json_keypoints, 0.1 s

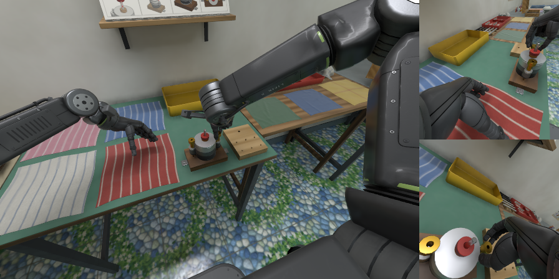R 485 -185 108, -1 0 -100, 84 -54 -1, 24, tips 12 22 104, 20 58 106, 6 58 105, -8 35 54, -18 33 48. L 536 51 85, -52 -23 -83, -72 63 27, 81, tips 13 10 103, 18 -89 104, 3 -90 105, -11 -90 102, -24 -88 86. Base. Head -20 45. Camera 130 -27 467, 66 -24 -71, -34 -94 0
{"right": {"points": [486.5, -184.9, 227.9, 466.7, -173.2, 108.1, 503.4, -196.9, 107.7], "thumb": [12.0, 21.5, 104.0], "index": [20.1, 57.7, 105.7], "middle": [5.6, 57.9, 105.2], "ring": [-8.2, 34.9, 54.3], "little": [-18.3, 33.0, 48.0]}, "left": {"points": [597.8, 78.8, 183.7, 499.5, 83.2, 98.5, 572.2, 19.3, 70.9], "thumb": [12.6, 10.4, 103.3], "index": [17.7, -89.1, 104.2], "middle": [3.4, -89.6, 105.2], "ring": [-10.5, -90.1, 102.1], "little": [-23.7, -87.9, 85.7]}, "base": [0.0, 0.0, 0.000], "head": [-0.350, 0.784]}

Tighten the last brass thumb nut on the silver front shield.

{"right": {"points": [486.5, -185.1, 228.2, 463.4, -183.4, 108.5, 507.0, -186.3, 108.0], "thumb": [12.2, 22.1, 104.0], "index": [20.1, 57.9, 105.7], "middle": [5.6, 58.0, 105.1], "ring": [-8.2, 33.9, 55.3], "little": [-18.2, 32.9, 48.5]}, "left": {"points": [598.1, 78.2, 183.6, 499.8, 82.8, 98.4, 572.4, 18.9, 70.6]}, "base": [-0.2, 0.0, 0.000], "head": [-0.349, 0.783]}
